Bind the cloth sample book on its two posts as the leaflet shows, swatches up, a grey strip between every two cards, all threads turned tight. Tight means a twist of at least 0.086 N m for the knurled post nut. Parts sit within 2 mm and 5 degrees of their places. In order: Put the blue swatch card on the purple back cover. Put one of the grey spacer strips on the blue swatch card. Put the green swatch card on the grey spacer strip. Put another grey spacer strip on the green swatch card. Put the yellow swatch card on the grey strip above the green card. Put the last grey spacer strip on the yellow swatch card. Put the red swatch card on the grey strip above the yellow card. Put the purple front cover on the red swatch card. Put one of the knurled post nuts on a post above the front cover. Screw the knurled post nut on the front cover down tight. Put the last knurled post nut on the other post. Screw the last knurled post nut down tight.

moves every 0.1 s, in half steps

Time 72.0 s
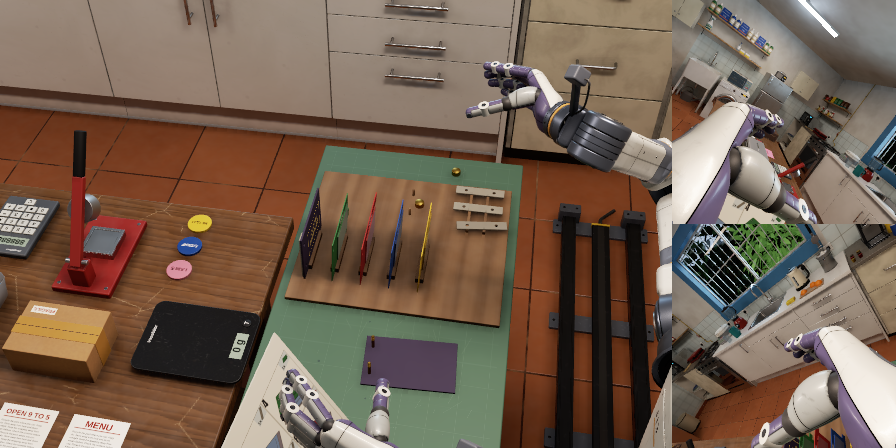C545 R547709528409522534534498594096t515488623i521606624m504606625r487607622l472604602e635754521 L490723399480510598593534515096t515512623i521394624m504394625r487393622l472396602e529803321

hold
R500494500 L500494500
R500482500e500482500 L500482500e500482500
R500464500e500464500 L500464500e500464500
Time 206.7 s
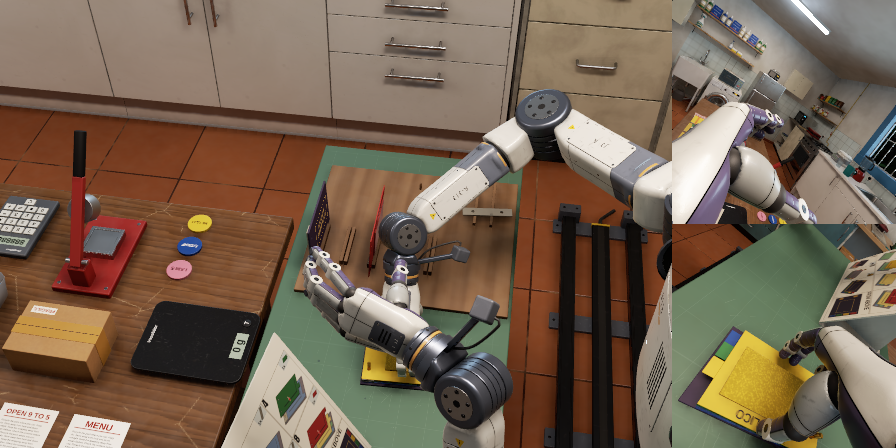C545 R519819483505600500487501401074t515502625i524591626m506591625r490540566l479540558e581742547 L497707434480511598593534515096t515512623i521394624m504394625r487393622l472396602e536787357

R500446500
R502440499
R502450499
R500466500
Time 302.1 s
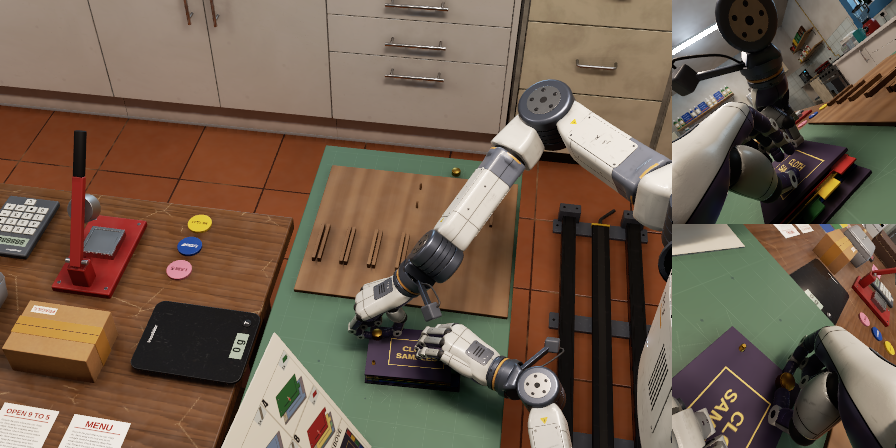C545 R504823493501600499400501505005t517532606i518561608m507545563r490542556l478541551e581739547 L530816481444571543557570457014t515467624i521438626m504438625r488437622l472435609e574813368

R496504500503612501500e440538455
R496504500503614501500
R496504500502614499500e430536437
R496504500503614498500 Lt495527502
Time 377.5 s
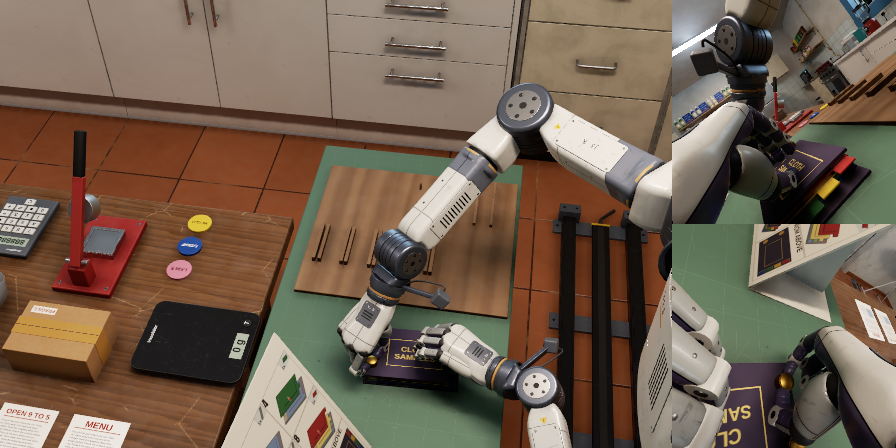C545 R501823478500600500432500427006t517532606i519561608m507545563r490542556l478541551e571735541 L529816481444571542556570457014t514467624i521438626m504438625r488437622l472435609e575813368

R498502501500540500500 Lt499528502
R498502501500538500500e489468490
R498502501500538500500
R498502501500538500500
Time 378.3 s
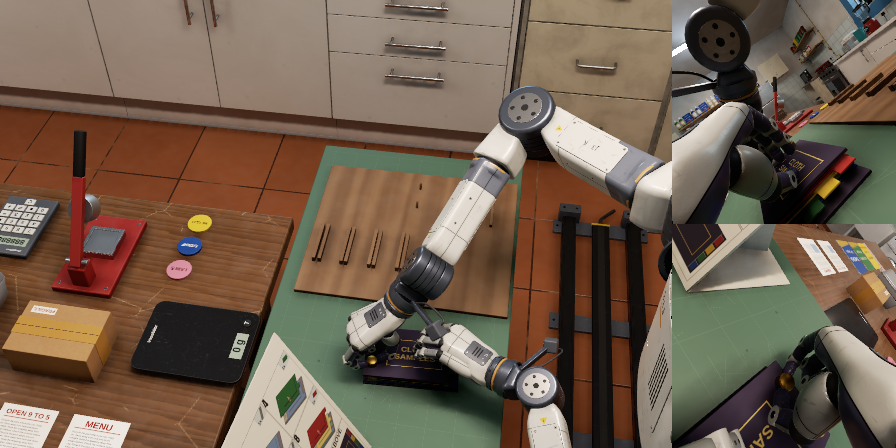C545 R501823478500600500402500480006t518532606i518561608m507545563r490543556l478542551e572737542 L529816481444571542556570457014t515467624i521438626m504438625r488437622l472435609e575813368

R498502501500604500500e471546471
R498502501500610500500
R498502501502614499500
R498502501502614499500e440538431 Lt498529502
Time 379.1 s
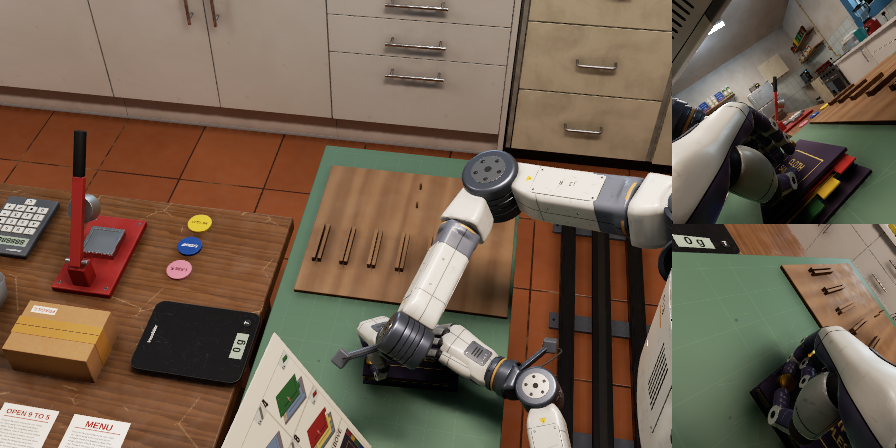C545 R502823477499600500474500596006t517532606i518561608m507545563r490543556l478542551e555754520 L529816481444571542556570457015t515467623i521438626m504438625r488437622l472435609e575813368

R498502501501546497500
R497502502501522497500 Lt498528503
hold
hold
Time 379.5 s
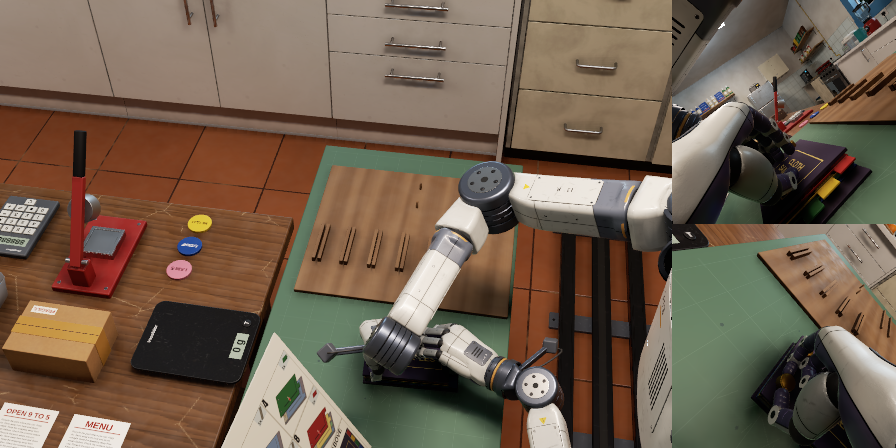C545 R502823477499600500488500599006t517532606i518561608m507545563r490543556l478542551e553757516 L529816481444571542556570457014t515467623i521438626m504438625r488437622l472435609e575813368

R497500502499498498500t501505498i501494497
Rt500502499i500498499e496488500
R497498502499496498500t500499500i500501500
R498498504501492497500t500496501i500503500
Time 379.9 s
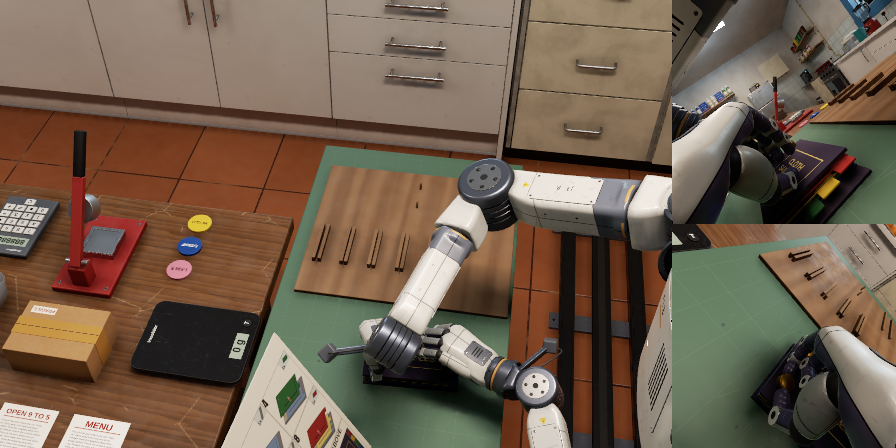C545 R502822477499600500486500599008t517531607i518563608m507545563r490543556l478542551e553755516 L529816481444571542556570457014t515467623i521438626m504438625r488437622l472435609e575813368

R498500504500472496500t500495501i499504500 Lt499527503
R498502504498448497500
R498502504499420498500t500498499i499503500m500500501r500500501l500500501 Lt499526503
R498502504500400500500t500500499m500499505r500498503l500498503e539464565
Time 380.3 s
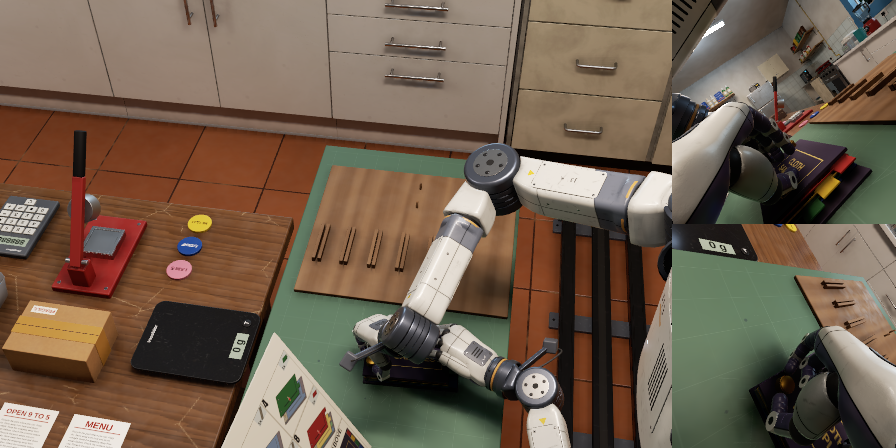C545 R501822478500600500446500584014t517527607i517566608m507545563r490543557l478542551e556752523 L529816481444571542556570457014t515467623i521438626m504438625r488437622l472435609e575813368

R498502504500390500500m500499506r500499503l501498505 Lt499525503
R497502502499390498500m500500506r500498506l501499503e555458572
R497502502499388498500m500500506l501499505
R496502500497388499500m500499505r500500504e556460557 Lt499524504
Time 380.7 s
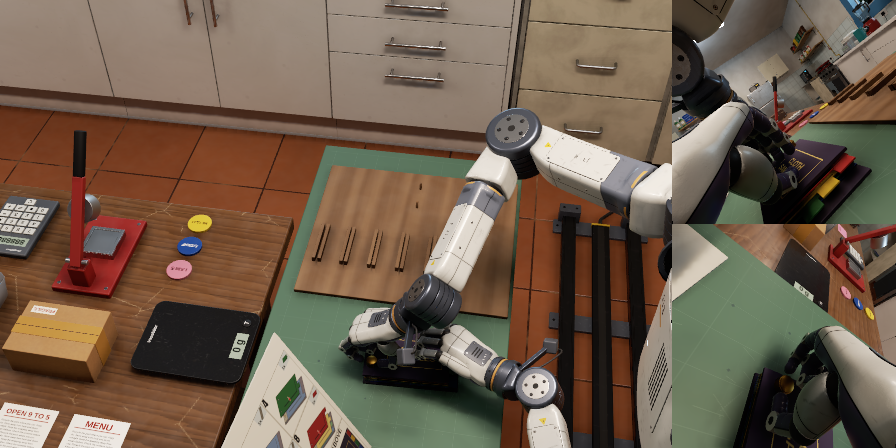C545 R501822478501600501402501521013t517527606i517567608m507544571r490541563l478540557e566744536 L529816481444571542556570457014t515467623i521438626m504438625r488437622l472435609e575813368

R498502501497392499500r500500502l501499503
R498502501497396499500m499500502r500500502l500500502e524448525
R497502502497418499500l500500501
R492502502497444499500r500500502 Lt499525502
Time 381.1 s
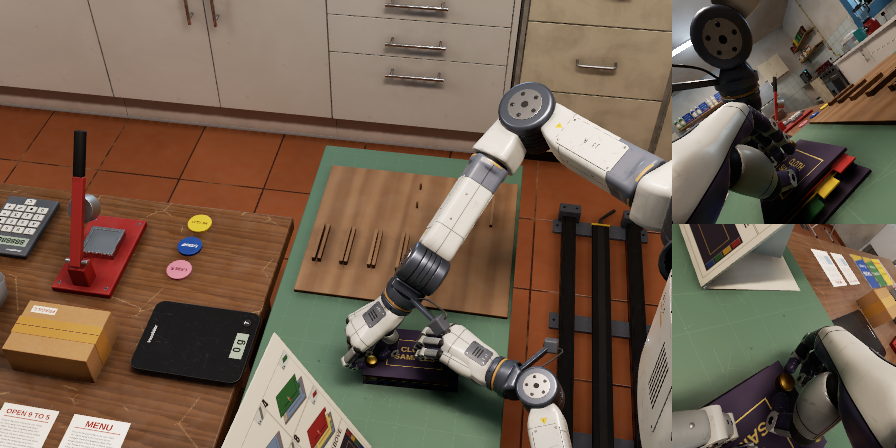C545 R501822478501600501410501457013t517527606i517567608m506544574r490541565l478539559e572735542 L529816481444571542556570457013t515466624i521438626m504438625r488437622l472435609e575812367

R494502501497460499500e483456487 Le500502500
R496502500497464499500
R497502502500464500500 Lt499526502
R495502503500466500500e494490494
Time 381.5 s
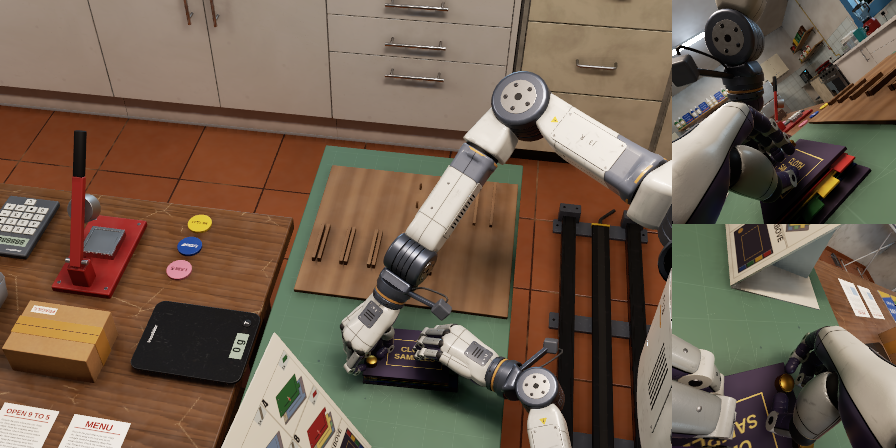C545 R501822478500600501424501435013t517527606i517567608m506544574r490541566l478539559e568726538 L529816481444571542556570457013t515466623i521438626m504438625r488437622l472435609e575813367

R496502500500462500500
R499502498499454498500e528578523 Lt498527503
R500502500499448498500e524590516
R499502503500448500500
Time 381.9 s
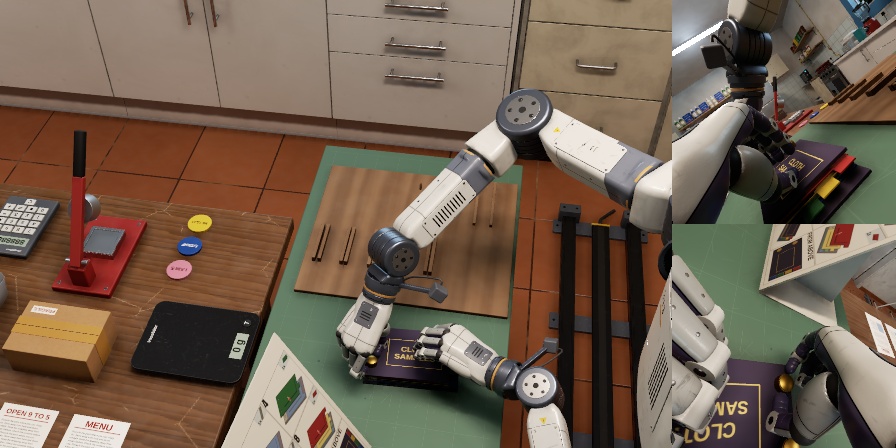C545 R501822477501600500448501415013t517527606i517567608m506544574r490541566l478539559e571738541 L529816481444571542556570457014t515467623i521438626m504438625r488437622l472435609e575813368

R498502501498440501500
R497502499498422501500
R497504499499404498500 Lt499527503
R496502498499394498500
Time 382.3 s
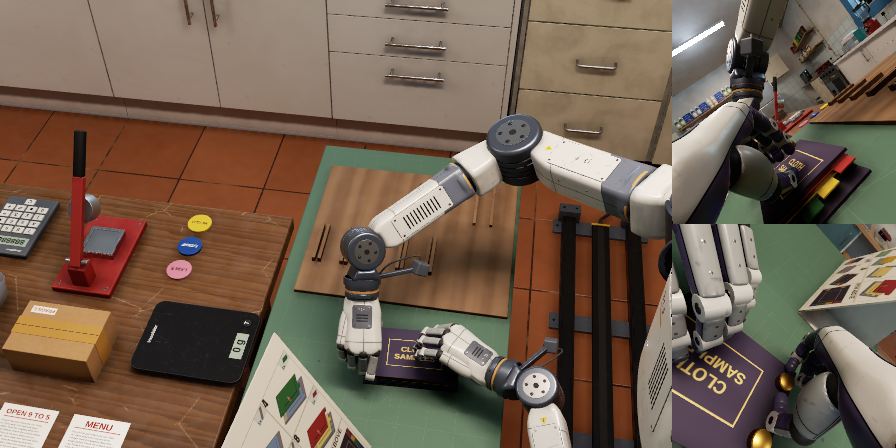C545 R501822477500600500503500400013t517527606i517567608m506544574r490541566l478539559e567747536 L529816481444571542556570457014t515467624i521438626m504438625r488437622l472435609e575813368

R498502497500390500500e425516419
R499502498500388500500 Lt499528502
R498500501502388499500
R500502500502386499500e437494403 Lt498528502
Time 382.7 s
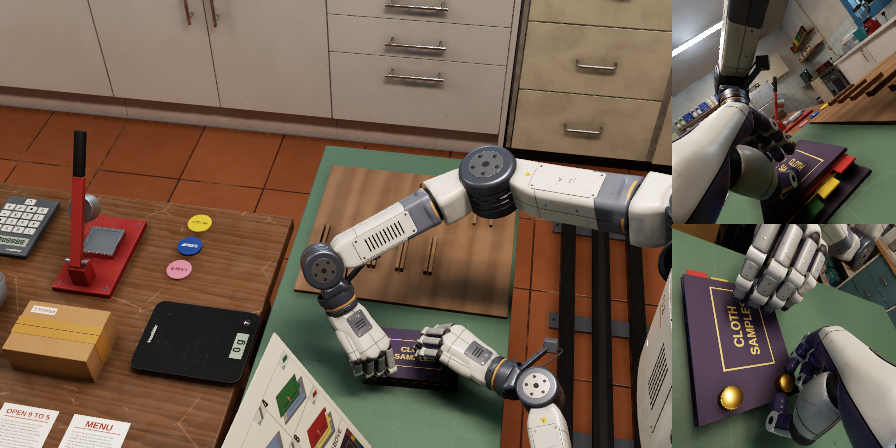C545 R501822477500600499573499432013t517527606i517567608m506544574r490541566l478539559e553750519 L529816481444571542556570457014t515467624i521438626m504438625r488437622l472435609e575813368

R498502501503392501500
R498500501503412501500
R498500504504438500500
R496502505504468500500
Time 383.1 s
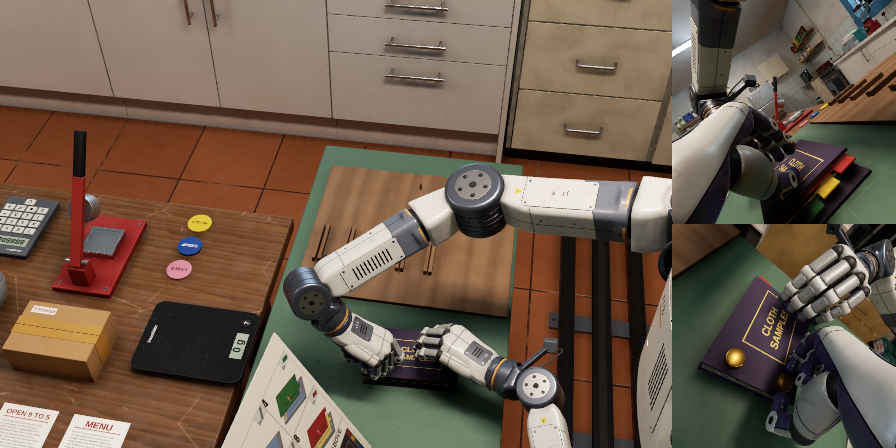C545 R501822476500600499598500478013t517527606i517567608m506544574r490541566l478539559e546749506 L529816481444571542556570457014t515467624i521438626m504438625r488437622l472435609e575813368

R497502502502488499500 Lt498529502
hold
hold
R498504504500502500500t501505500i501495500
hold
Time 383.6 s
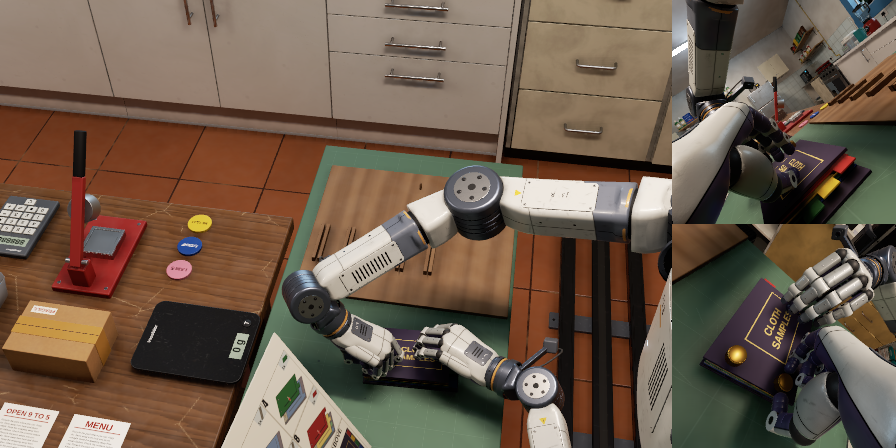C545 R501822476501600500599499483012t517528606i517566608m506544574r490541566l478539559e545749505 L529816481444571542556570457014t515467624i521438626m504438625r488437622l472435609e575813368

R498504504500504500500i501495500
Rt500498500i501494500
R498502501500504500500t500499499i500498499
R498502501500508500500t500503498i500495497m500500498r500500498l501500499
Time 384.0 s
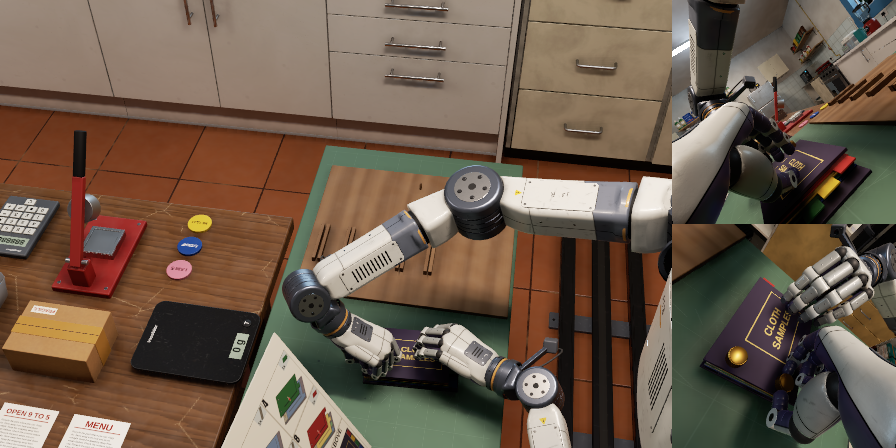C545 R501822477501600500598499481008t518529606i518562609m506544574r490541566l478539559e546749505 L529816481444571542556570457014t515467624i521438626m504438625r488437622l472435609e575813368

R497502502500526500500t500507497i501493495m501500497r500500497l501500497
R495502503500552500500t500504498i501495497e513500529
R495502503500580500500t500501499i500497498m500500497r500500497
R495502503500600500500i501496498m500500497r500500497l501500498 L497524499t498529501
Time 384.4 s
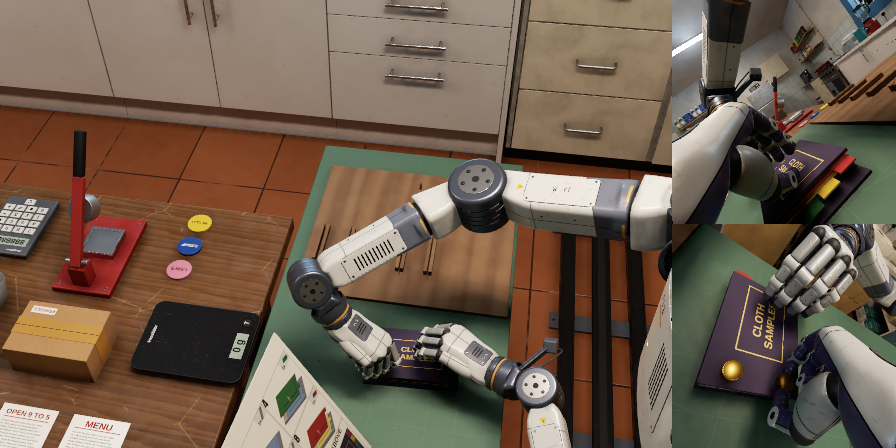C545 R501823477500600500586500449006t517531605i518562607m507544571r490541563l479539556e549749511 L529816481444571542556570457014t515467624i521438626m504438625r488437622l472435609e575812368

R495502503500608500500t501502499i501495498m500500497l501501498e553504587
R495502503498612501500t501503499i501494498m500500497r500500497l500501498
R496502505498612501500t501504498i501493497m500500497l500500498e569490591 Lt498529502
R496502505498614501500t500505498i501492497m500500497r500501497l500500498 Lt498529503
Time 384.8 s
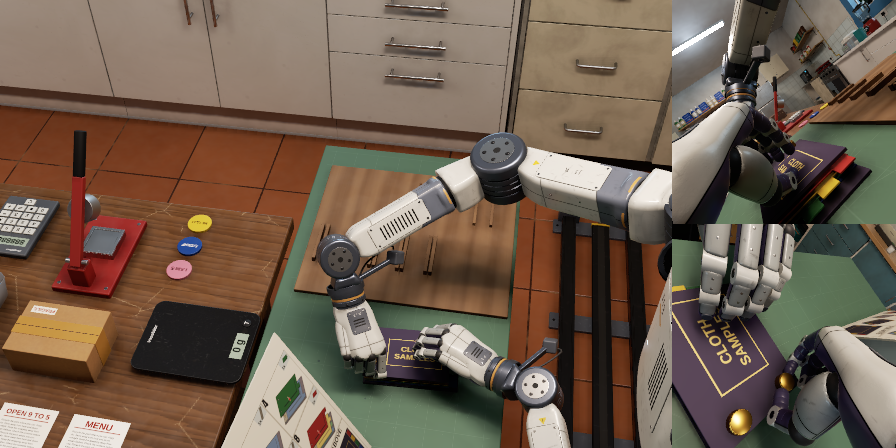C545 R500823477501600501525500403006t518532606i518562607m506544567r490541560l479540554e561749529 L529816481444571542556570457015t515467622i521438626m504438625r488437622l472435609e575813368

R498502504500608500500t500506497i501492496m500500497l500501498
R498502504499602503500r500501498l500501498e552466555
R498502504499584503500m500501498r500501498e531452535
R498502504498562501500l500501499
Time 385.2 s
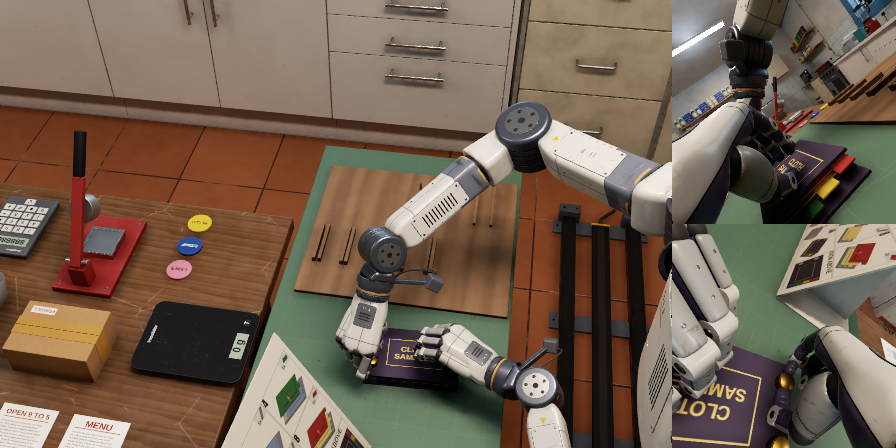C545 R501823478500600501462501407006t518532606i518562607m506544564r490541557l478541552e571743541 L529816481444571542556570457014t515467623i521438626m504438625r488437622l472435609e575813368

R497502502500550500500e501456506
R497502502500548500500 Lt498528503
R497502502500546500500e483442491 Lt499527503
R497502502499542498500e483446487
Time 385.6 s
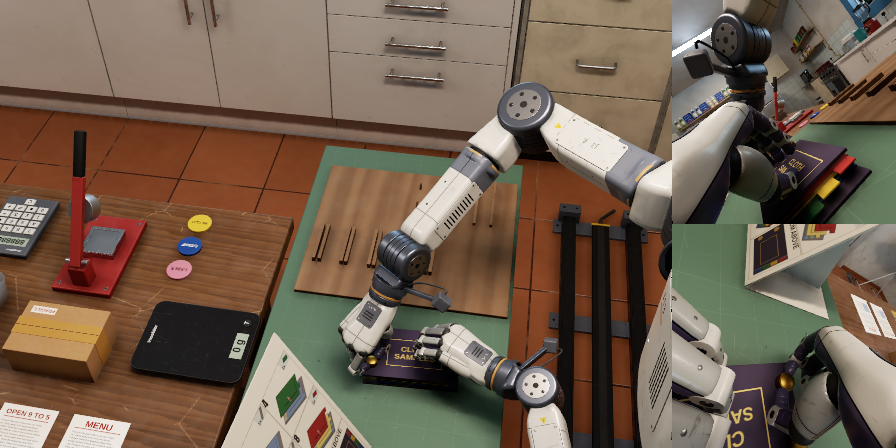C545 R501823478500600501429500430006t518532606i518562607m506545563r490542556l478542551e570733541 L529816481444571542556571457014t515467623i521438626m504438625r488437622l472435609e575812368

R498502501499540498500 Lt499526503
R498502501499540498500
R497502502500540500500
R497502502500540500500
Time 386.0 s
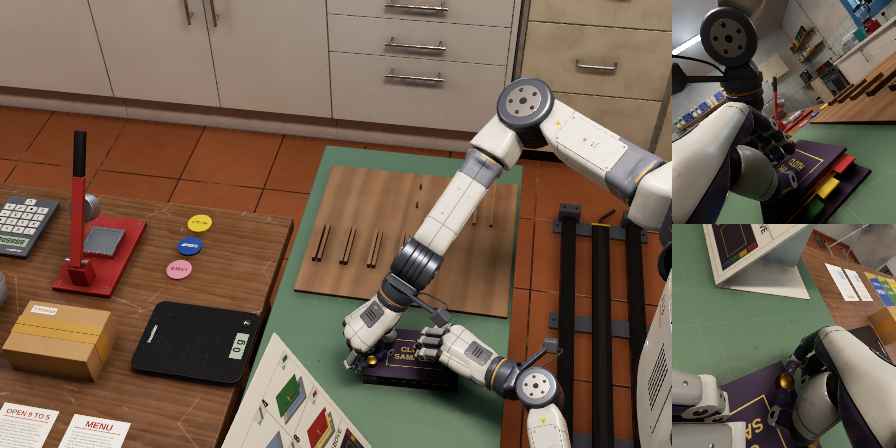C545 R501823478501600500412501452006t518532606i518562607m506545563r490542556l478542551e571733541 L529816481444571542556570457014t515467623i521438626m504438625r488437622l472435609e575813368

R497504502500552500500
R497504502500576500500e500548496
R498502504500596500500
R497502502500606500500e463546462
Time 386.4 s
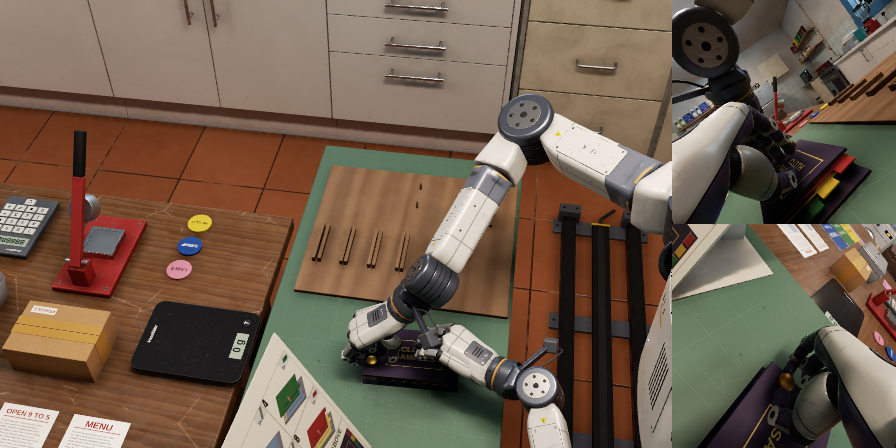C545 R501823478500600500400500491006t518532606i518562607m506545563r490542556l478542551e571742541 L529816481444571542556570457014t515467623i521438626m504438625r488437622l472435609e575813368

R497502502502612499500e446540446
R498502501502612499500
R498502501502614499500e439536427
R498502501502612499500
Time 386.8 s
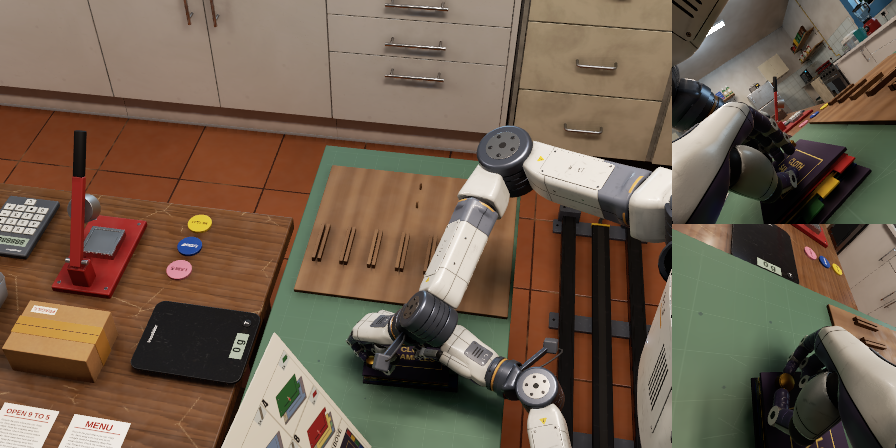C545 R502823478500600499423500563006t517532606i518561607m506545563r490542556l478542551e561750529 L529816481444571542556570457013t515466623i521438626m504438625r488437622l472435609e575813368

R498502501502606499500
R498502501501586497500e469532441 Lt499528503
R498502501501562497500
R498502501501532497500
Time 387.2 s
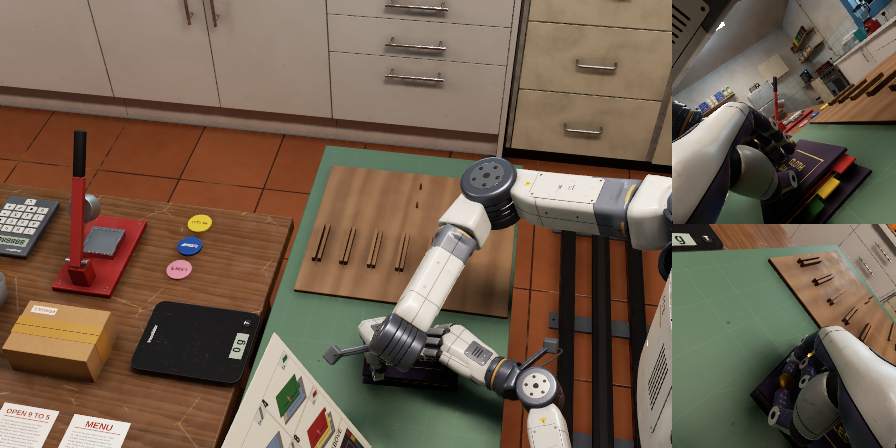C545 R502823478499600500479500598006t517532606i518562607m506545563r490542556l478542551e554757517 L529816481444571542556570457014t515467624i521438626m504438625r488437622l472435609e575813368

hold
hold
R498502504499498498500t501504498i501495498r500501500 Lt499528502
Rt500501500i500499500r500501500
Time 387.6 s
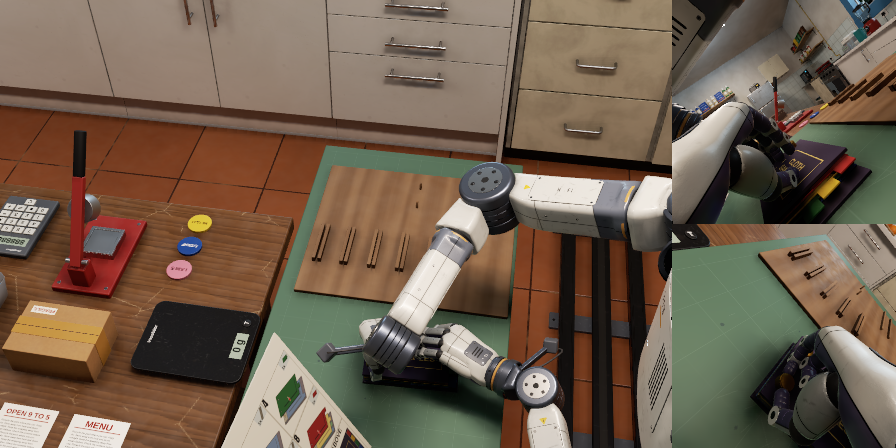C545 R502823478500600500487500599006t517532606i518562607m506545563r490542556l478542551e554757516 L529816481444571542556570457014t515466624i521438626m504438625r488437622l472435609e575813368

R497500502500498500500t500498500i500502500r500499500 Lt498528502
R498500504502492499500t500496500i500504500r500499500
R498500504499472498500t500496501
R498502504499448498500t500497500e512476532 Lt498529502
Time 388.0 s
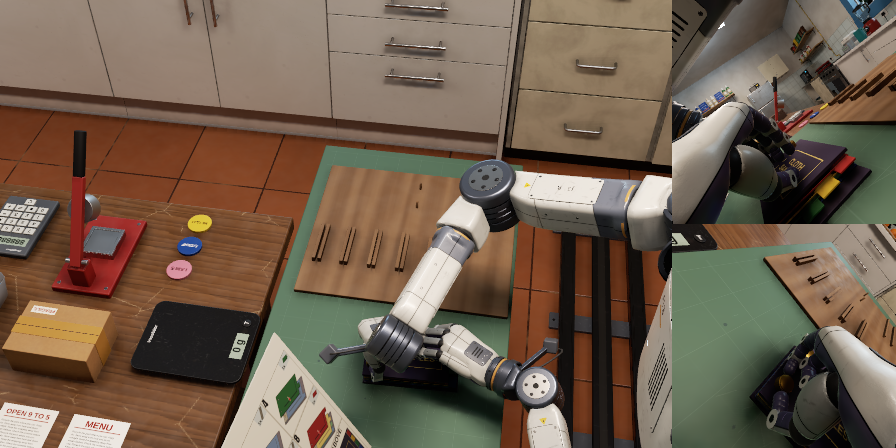C545 R502822478500600500479500598012t517528607i518565608m506545563r490542556l478542551e554756518 L529816481444571542556570457014t515466624i521438626m504438625r488437622l472435609e575813368

R498502504499420498500i500502500m500500501 Lt498529501
R497502502499402498500i499501500m500499505r500498503l500500503
R497502502499392498500m500500506r500499506l501498505e551464572
R497502502498388501500m500500506r500499505l501497505e554456570 Lt498529502
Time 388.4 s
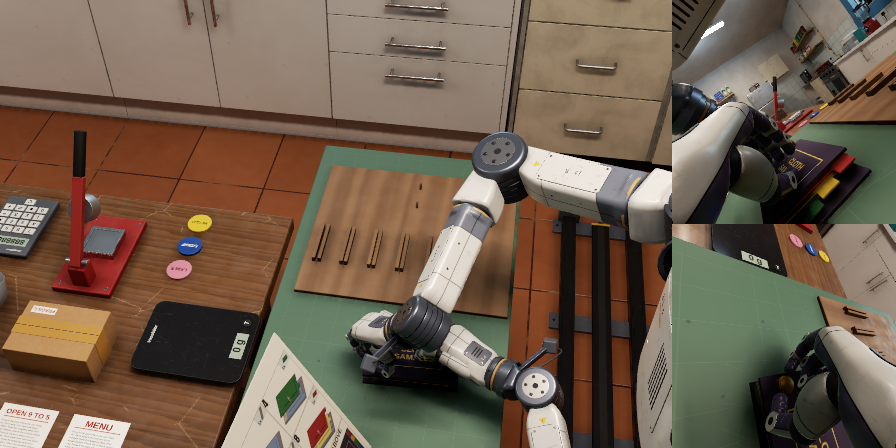C545 R501822478501600500431500573013t517527607i517566608m506544566r490540558l478542552e561750530 L529816481444571542556570457014t515467623i521438626m504438625r488437622l472435609e575813368

R497502502498386501500i500501500m500500506r500500503l500498504
R498502501497388499500m500499505r500500502l500500503
R498502501497392499500r500500502l500500502e544462541
R497502499497398499500m500500502r500500502l500500502
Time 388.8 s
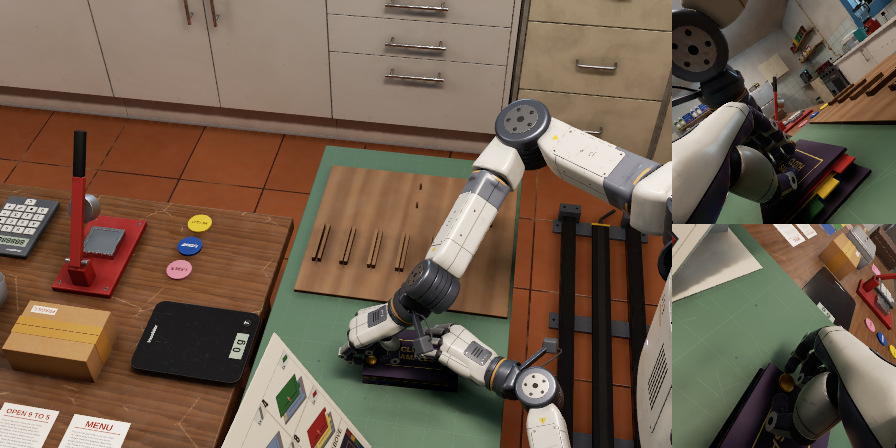C545 R501823478501600501400501492014t517527607i517567608m506543573r490540563l478540558e572741541 L529816481444571542556570457014t515467623i521438626m504438625r488437622l472435609e575813368

R496500500498418501500r500500502
R496500500498442501500i500499500r500500502e491452496 Lt499529503
R497500499497456499500l501500501
R499502498497460499500i500497499 Lt499528503
